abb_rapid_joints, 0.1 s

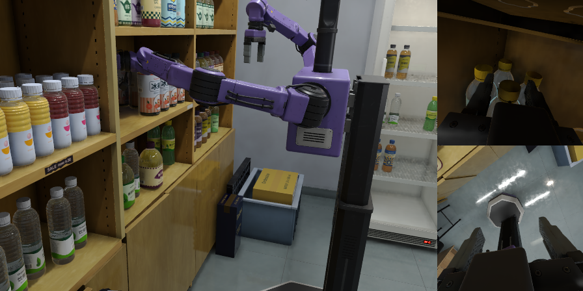R joints 162 62 61 111 73 147 -170, 348 -275 1262, 0 0 -100, -34 -94 0, 94. L joints 102 25 86 62 -13 84 -121, 796 285 1268, 83 56 -1, 56 -83 0, 54. Torso joints 763. Base. Camera 7 1291 1383, 28 -91 -31, -95 -31 4
T_ROB_R: MoveAbsJ [161.5,62.0,61.0,111.2,73.3,147.0,-170.0], vmax, fine, tool0;
T_ROB_R: g_MoveTo 94.0;
T_ROB_L: MoveAbsJ [101.8,25.3,85.5,62.0,-13.0,84.3,-120.5], vmax, fine, tool0;
T_ROB_L: g_MoveTo 54.4;
Set_torso [763.5];
Set_base [0.0,0.0,0.0];

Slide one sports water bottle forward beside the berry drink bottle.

T_ROB_R: MoveAbsJ [161.5,62.0,61.0,111.1,73.3,147.0,-170.1], vmax, fine, tool0;
T_ROB_L: MoveAbsJ [101.7,25.1,85.6,61.5,-12.9,83.9,-120.4], vmax, fine, tool0;
